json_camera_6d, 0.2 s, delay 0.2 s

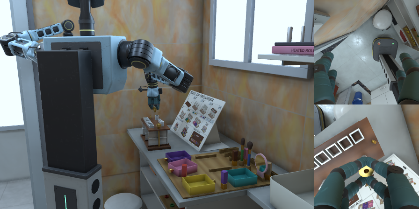R -14 17 1647, 8 90 43, 26 -43 86, 0, tips 19 -3 130, 19 3 131, -19 2 130, -19 -4 130. L -496 -221 1578, 1 98 21, 93 7 -35, 112, tips 19 66 131, 19 -66 131, -19 -66 131, -19 66 131. Base. Camera 568, -1 -98 -21
{"right": {"position": [-0.014, 0.017, 1.647], "rotation": [-0.961, -0.045, 0.272, 0.264, -0.432, 0.862], "gripper": 0.000, "thumb": [0.019, -0.003, 0.130], "index": [0.019, 0.003, 0.131], "middle": [-0.019, 0.002, 0.130], "ring": [-0.019, -0.004, 0.130]}, "left": {"position": [-0.496, -0.221, 1.578], "rotation": [0.358, -0.202, 0.912, 0.934, 0.069, -0.351], "gripper": 0.112, "thumb": [0.019, 0.066, 0.131], "index": [0.019, -0.066, 0.131], "middle": [-0.019, -0.066, 0.131], "ring": [-0.019, 0.066, 0.131]}, "base": [0.000, 0.000, 0.000]}

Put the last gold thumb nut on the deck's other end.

{"right": {"position": [-0.042, 0.028, 1.702], "rotation": [-1.000, 0.011, 0.007, 0.001, -0.447, 0.895], "gripper": 0.000, "thumb": [0.018, 0.004, 0.127], "index": [0.019, -0.007, 0.126], "middle": [-0.019, -0.007, 0.125], "ring": [-0.019, 0.006, 0.125]}, "left": {"position": [-0.496, -0.221, 1.578], "rotation": [0.358, -0.203, 0.911, 0.934, 0.068, -0.352], "gripper": 0.112, "thumb": [0.019, 0.066, 0.131], "index": [0.019, -0.066, 0.131], "middle": [-0.019, -0.066, 0.131], "ring": [-0.019, 0.066, 0.131]}, "base": [0.000, 0.000, 0.000]}
